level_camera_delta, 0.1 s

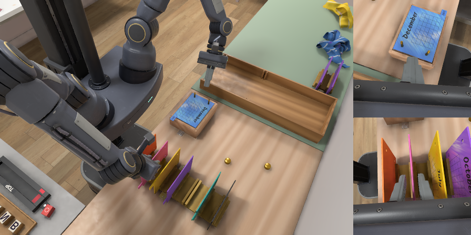R -77 750 386, 29 82 49, 83 4 -56, 22. L 125 739 727, -21 77 -61, -95 0 32, 0. Base. Camera 849, 0 80 60, 100 0 0

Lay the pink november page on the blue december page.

R500513500500500500500 L500500500500500500501 B500500500
